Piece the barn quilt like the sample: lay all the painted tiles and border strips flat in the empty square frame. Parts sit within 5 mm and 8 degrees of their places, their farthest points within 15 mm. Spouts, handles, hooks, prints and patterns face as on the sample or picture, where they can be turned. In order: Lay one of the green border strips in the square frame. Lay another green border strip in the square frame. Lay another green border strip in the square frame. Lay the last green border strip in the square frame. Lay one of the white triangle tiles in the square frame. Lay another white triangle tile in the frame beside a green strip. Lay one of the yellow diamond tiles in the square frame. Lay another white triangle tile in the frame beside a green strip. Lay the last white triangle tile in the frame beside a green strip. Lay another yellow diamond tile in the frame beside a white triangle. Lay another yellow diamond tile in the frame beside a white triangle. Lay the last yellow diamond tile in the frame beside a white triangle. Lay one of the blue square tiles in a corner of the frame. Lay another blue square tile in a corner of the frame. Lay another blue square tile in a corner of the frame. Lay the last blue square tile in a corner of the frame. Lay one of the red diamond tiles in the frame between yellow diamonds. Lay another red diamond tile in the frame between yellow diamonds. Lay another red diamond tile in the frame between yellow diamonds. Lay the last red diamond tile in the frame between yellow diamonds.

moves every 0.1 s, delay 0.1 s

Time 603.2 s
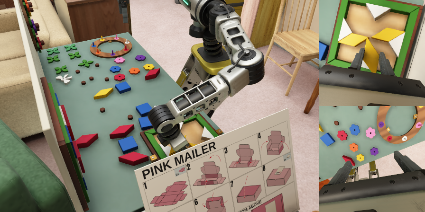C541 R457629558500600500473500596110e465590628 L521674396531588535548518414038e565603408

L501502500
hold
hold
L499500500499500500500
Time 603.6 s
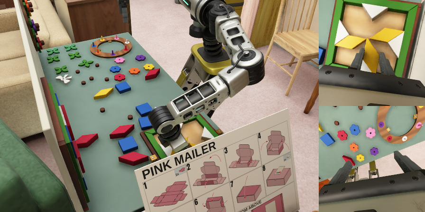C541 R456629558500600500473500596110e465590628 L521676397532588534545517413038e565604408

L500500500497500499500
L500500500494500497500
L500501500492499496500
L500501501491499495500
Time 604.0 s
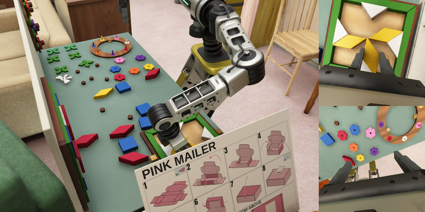C541 R456629558500600500473500596110e465590628 L522676397535589528546510412038e565603408

L501500501492500495500
L501500500494500496500
L501500500496500498500
hold
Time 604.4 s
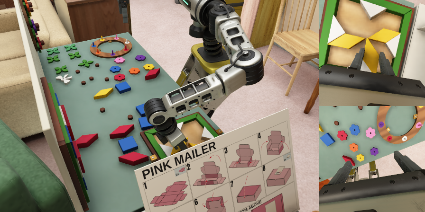C541 R456629558500600500473500596110e465590628 L522676397541589519547497412038e564603408

L500500500
hold
hold
L501503500
L501507500
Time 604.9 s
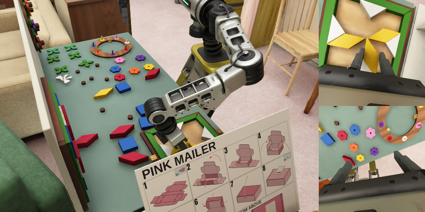C541 R456629558500600500473500596110e465590628 L522676397541589518547497412038e564603408

L500511500
L500514501
L499512501
L498509500500502500500
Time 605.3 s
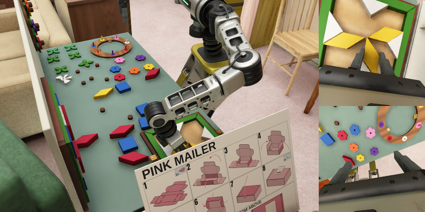C541 R456629558500600500473500596110e465590628 L522681397541589518547497412038e563604408

hold
L500502499500500500510
L500501499500500500506
L500499500
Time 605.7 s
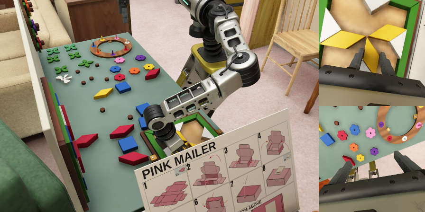C541 R456629558500600500473500596110e465590628 L522683397541589518545497411048e562605408

L500493501
L499486501
L494480506499500501500
L487478513499500502504
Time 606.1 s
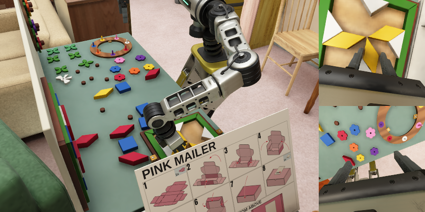C541 R456629558500600500473500596110e465590628 L521680397541589518545497411044e562604408

L476485524499501503500
L467494533498502504500e484497499
L463499537498502505500
L462500538498501506500
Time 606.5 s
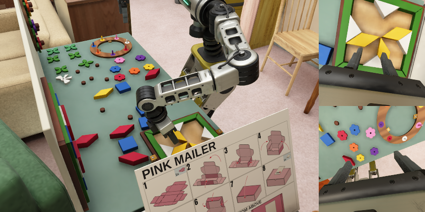C541 R456628558500600500473500596110e465589628 L511674407537592515544497410048e560603408

L463501538498501506500
L463501538498502506500
L462501538498502506500
L462500538498502506500
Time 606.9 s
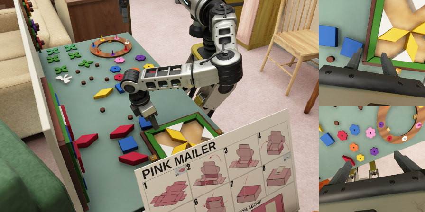C541 R456629558500600500473500596110e465589628 L495674424529595510542497409048e548604409

L462500537499502506500e466500509
L463501537499502506500
L463500538498501506500
L463501538498501505500
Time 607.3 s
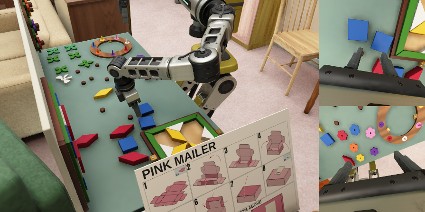C541 R456629558500600500473500596110e465589628 L478674440521597507539498408048e532605413

L462501537499502506500
L462500538499502506500
L463500538498502506500
L463501538498502506500
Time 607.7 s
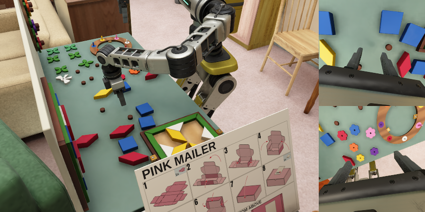C541 R456629558500600500473500596110e465589628 L461674457513599504537499407048e516607422

L462500538499502506500
L463501536499502506500
L469505531499502506500e477500528
L476510524499501505500
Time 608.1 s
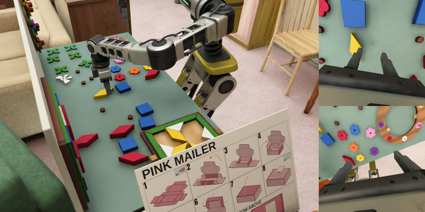C541 R456629558500600500473500596110e465589628 L444675474505600501534500406048e502608435

L486513514
L495515506
L498509501
hold
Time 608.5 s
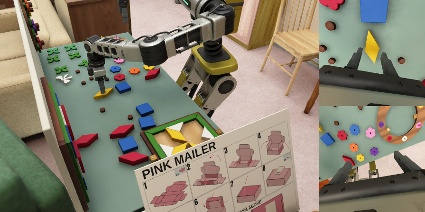C541 R456629558500600500473500596110e465589628 L437680481501600500533500406048e496610443

L500500500
hold
L501501499
L501504500
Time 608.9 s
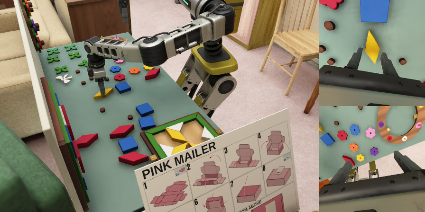C541 R456629558500600500473500596110e465589628 L437681481501600500533500406048e496611443

L501507500500501500500
L500508500
L500507500
L500504500
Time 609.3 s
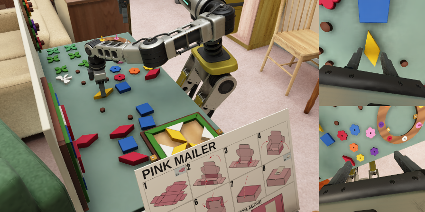C541 R456629558500600500473500596110e465589628 L437684481501600500533500405048e496612443

L500502500
hold
hold
L500500500500500500460
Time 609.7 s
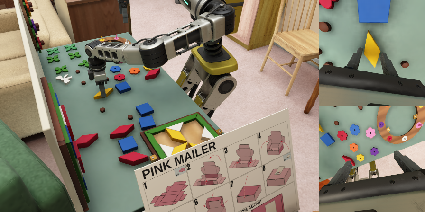C541 R456629558500600500473500596110e465589628 L437685481501600500533500405048e496613443

L500500500500500500460
L500500500500500500461
hold
L500499500
L500493500
L501485500
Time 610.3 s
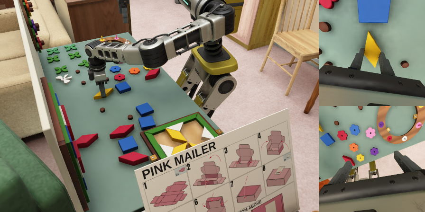C541 R456629558500600500473500596110e465589628 L437685481501600500533500405038e496613443

L504477498
L509473493
L522479485500499500500
L534489477500498500500
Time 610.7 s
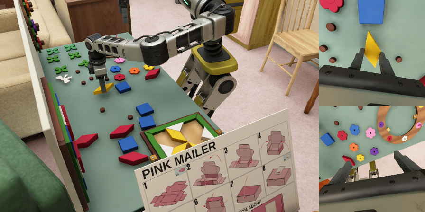C541 R456629558500600500473500596110e465589628 L439675479500600500533500405038e498608440

L541496472
L543499471500498499500
L544501470
L544501470500498499500
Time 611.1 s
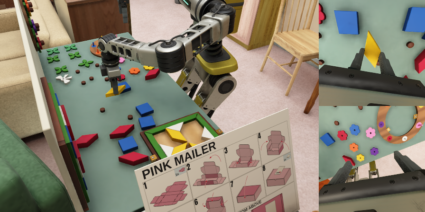C541 R456629558500600500473500596110e465589628 L456672468500600500535500406038e512606424

L544501470500498500500
L544501471500498500500
L544500471500498499500
L543500470
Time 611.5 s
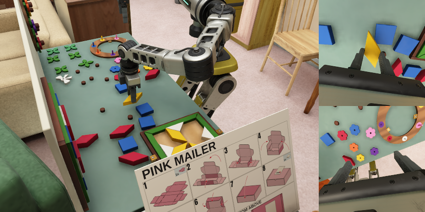C541 R456629558500600500473500596110e465589628 L476673455499600500538501407038e533605413

L543501471499498499500
L544501471
L544500471500498500500
L544500470
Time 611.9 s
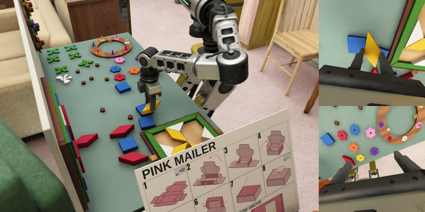C541 R456629558500600500473500596110e465589628 L495673443500600500540500408038e557603408

L543500470500498500500
L543500471
Re500500500 L543500471500498499500e553495518
L543500471500498500500e550497522
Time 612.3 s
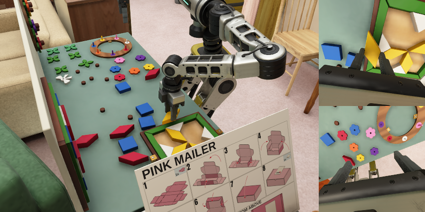C541 R456629558500600500473500596110e465589628 L515673430499600500543500410038e583600412

L541501472500498500500e545496524
L537503475
L524506483
L512509491499499499500
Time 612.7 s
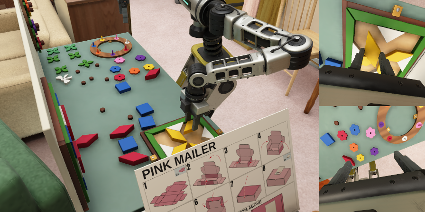C541 R457629558500600500473500596110e465589628 L533673418499600500545501411038e602598422

L504507497
hold
hold
L498501502500499500500
